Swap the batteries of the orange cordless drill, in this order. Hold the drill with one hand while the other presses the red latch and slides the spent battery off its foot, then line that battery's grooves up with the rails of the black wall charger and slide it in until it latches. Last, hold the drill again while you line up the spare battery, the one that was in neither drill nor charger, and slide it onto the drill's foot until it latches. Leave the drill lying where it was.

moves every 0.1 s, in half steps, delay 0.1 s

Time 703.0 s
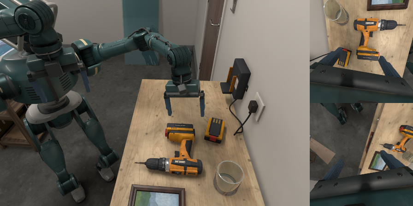C540 R433586361502600496594499534110e359547372 L522624378514596477406520529110e486585459

R518540480496542493500e503514476
R520542479497544492500e502514474
R519544478499546491500e502516474
R520546479498548489500e502516474
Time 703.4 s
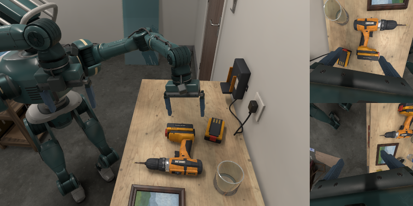C540 R437596356506600493600494498110e360551365 L522624378514596477406520529110e486585459

R520548484497550488500e501518473
R522550485500550486500e501520470
R523550484502552484500e501522470
R524550486503554483500e501524470
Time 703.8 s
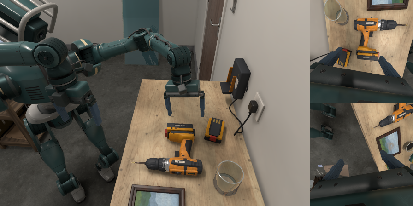C540 R441605353512599489593485466110e360554361 L522624378514596477406520529110e486585459

R523550492505554482500e500526468
R524550496508552480500e499526469
R525548498509552477500e499526469
R526546502512554478500e499528469
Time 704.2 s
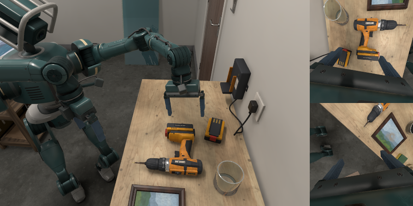C540 R447617351522597487566475429110e360561353 L522624378514596477406520529110e486585459

R526544506515554475500e499530469
R526542509519552475500e497530471
R525540515522550475500e495530472
R522536519525548476500e496532473
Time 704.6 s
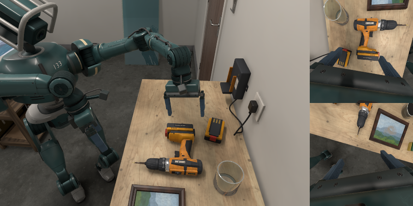C540 R453626353534593489529478407110e360567347 L522624378514596477406520529110e486585459

R523534523526546475500e495532475
R521530524531546474500e495532475
R520524530535544476500e495532475
R519520531536542478500e496534476
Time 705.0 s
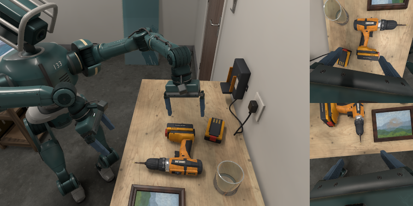C540 R457633358548588495494498400110e359574341 L522624378514596477406520529110e486585459

R518518534537538480500e495532479
R515516536540536480500e494532480
R510510537541534482500e492530481
R509506538540530485500e492530481
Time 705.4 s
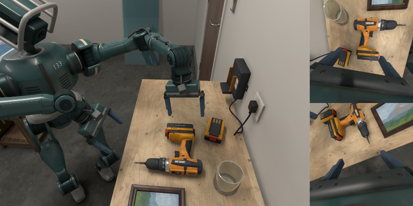C540 R461636366560580505469529409110e358581337 L522624378514596477406520529110e486585459

R507504536540528485500e493530483
R506502537540526488500e493528486
R503500537539522490500e494526487
R502496535539520490500e492524488
